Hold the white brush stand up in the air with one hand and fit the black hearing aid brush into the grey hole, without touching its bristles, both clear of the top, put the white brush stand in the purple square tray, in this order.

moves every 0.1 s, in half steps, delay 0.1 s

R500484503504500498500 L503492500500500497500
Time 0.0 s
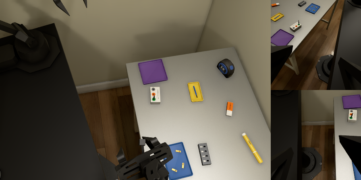C563 R492701308473572563586490549066 L445687427552557437420507441066

R503484505506502499500 L510494497502502497500
R508484512 L523500493502504497500
R517486521508506499500 L546512481504510498500
R525492533510508500500 L572526468507516498500
R536494544512512502500 L597540452510522500500
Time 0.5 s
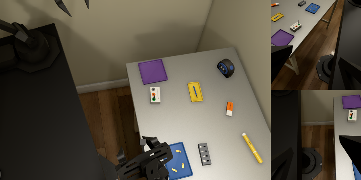C563 R493702308473572564587490549066 L447689426551558436419507442066

R544496551510514503500 L617556440513526500500
R549496557512516504500 L630566433514530501500
R551496558512516504500 L636574432514530501500
R552498560512516504500 L639574432513530503500
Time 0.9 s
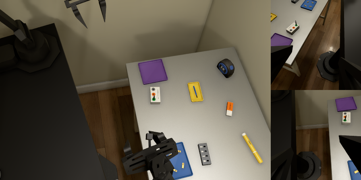C563 R498704314475570567590490543066 L463698418541562433412507453066

R552498557512516504500 L637576430512530502500
R553498555512516504500 L639576429512530502500
R552496554513516503500 L640580425512530502500
R553494555513516503500 L636584422512530502500
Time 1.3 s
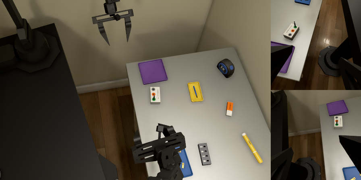C563 R504707322478567571593493535066 L483713407527568432405505468066

R555494556512518504500 L629588421510530503500
R553494555512516504500 L615588426510530503500
R552494554509516505500 L603588429510528503500
R547492547510514503500 L585580438509526502500
